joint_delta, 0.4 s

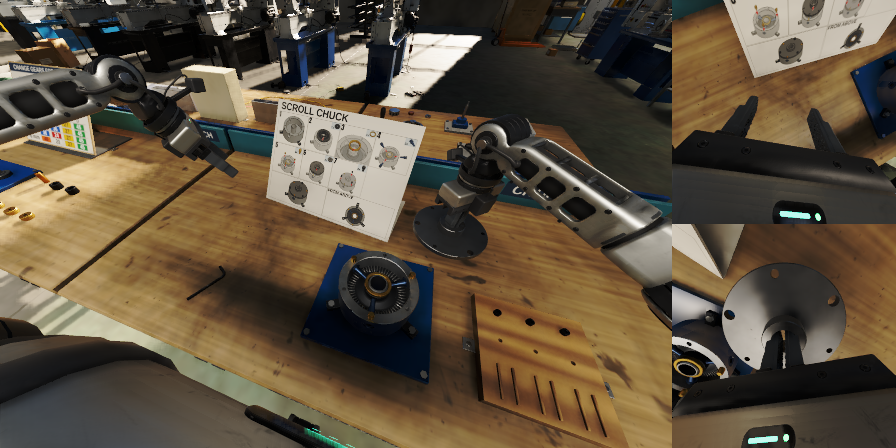R joints 69 20 -65 75 -114 101 8, 526 -112 116, 0 0 -100, 64 -77 0, 6. L joints 101 84 -99 96 -75 65 -29, 469 415 208, 40 -30 -87, -61 -80 0, 70. Torso joints 480. Base. Head 19 47. Camera 117 25 492, 65 22 -73, 32 -95 0

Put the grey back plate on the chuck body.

R537509433655578508794519 L499503499503499497500500 T502 B500500500 E500499
